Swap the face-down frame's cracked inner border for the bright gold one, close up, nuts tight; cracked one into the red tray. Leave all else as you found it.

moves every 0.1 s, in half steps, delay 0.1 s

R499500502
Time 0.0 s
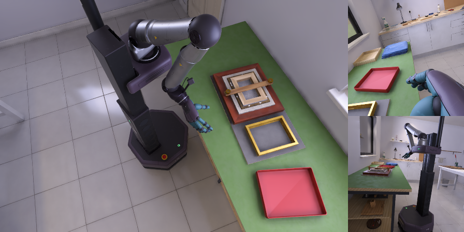C564 R534728358580560498501495400096t515488623i521606624m504606625r487607622l472604602e521620380

hold
R499500502499500502500
R500500500498498504500
R500500500496498507500e509496518
R502500501495496509500e514496525
R504502502494496512500
R504500500491494513500e521492538
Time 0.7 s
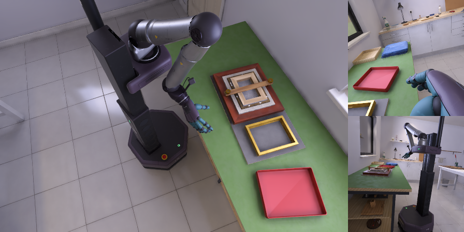C564 R534729358577563498503494400096t515488623i521606624m504606625r487607622l472604602e523619383

R505500498489494517500e524492546
R508498497488492519500e527490556
R510496498487492521500e526488565
R511494496485492521500e525486571
R513490497482492522500e526484578
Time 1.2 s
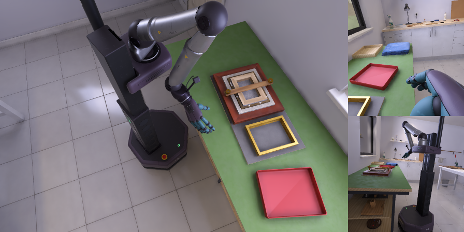C564 R535729358568573496510486401096t515488623i521606624m504606625r487607622l472604602e528617395

R515484497481492524500e522482585
R520478497479492523500e518482592
R521474497479492523500e513480598
R525468499478494522500e507480605
R529462501478494520500e501480608
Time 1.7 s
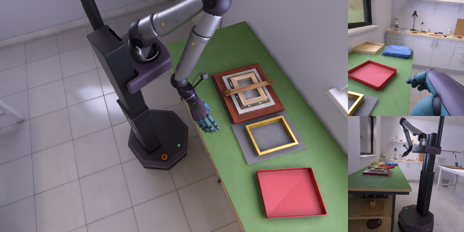C564 R539726356555583489519475405096t515488623i521606624m504606625r487607622l472604602e532613415

R531456505478494518500e493480611
R534452508478494516500e485480614
R536446514479496514500e475478615
R537442519480496512500e468476616
R538440526483496512500e458478613
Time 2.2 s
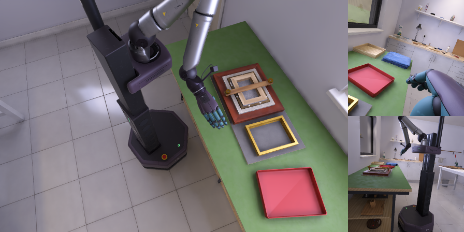C564 R546716358545587478527463411096t515488623i521606624m504606625r487607622l472604602e528608439

R539438533485498508500e449478609
R538438540488498505500e441478607
R536438548491496504500e433480601
R535440554
R532442561497496501500
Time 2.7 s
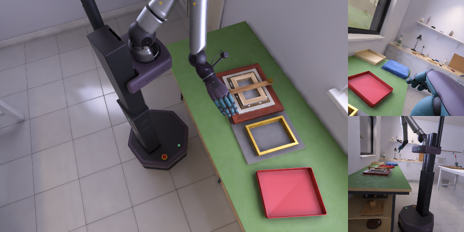C564 R554703365540587471532457416096t515488623i521606624m504606625r487607622l472604602e515604461

R529444566502496501500
R526448572504494500500
R523452574509492500500
R518458579512492499500
R515464581513490500500
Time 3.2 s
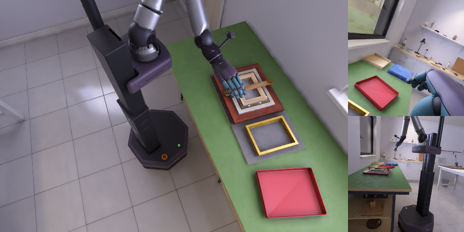C564 R560691381541588475535459416096t515488623i521606624m504606625r487607622l472604602e496599474

R513468585515490501500
R510470586518488500500
R506474586520488501500
R500478583521486504500
R499482582522486505500
